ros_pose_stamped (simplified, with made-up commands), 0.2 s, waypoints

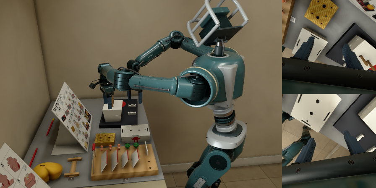R 471 70 203, 0 0 -100, 100 -7 0, 68. L 568 200 208, 0 -1 -100, 83 -56 0, 68. Base. Camera -329 1260 836, 50 -78 -38, -85 -53 -2
right_pose: {position: {x: 0.4714, y: 0.0696, z: 0.2033}, orientation: {x: -0.733, y: -0.680, z: 0.001, w: 0.001}}
right_gripper: {position: 0.0676}
left_pose: {position: {x: 0.5681, y: 0.2003, z: 0.2076}, orientation: {x: 0.884, y: 0.468, z: -0.004, w: 0.005}}
left_gripper: {position: 0.0676}
base: {forward: 0.0000, left: 0.0000, turn_left: 0.000}

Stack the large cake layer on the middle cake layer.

right_pose: {position: {x: 0.4725, y: 0.0692, z: 0.2027}, orientation: {x: -0.733, y: -0.680, z: 0.001, w: 0.003}}
left_pose: {position: {x: 0.5692, y: 0.1999, z: 0.2069}, orientation: {x: 0.884, y: 0.468, z: -0.004, w: 0.004}}
base: {forward: -0.0362, left: 0.0093, turn_left: 0.039}
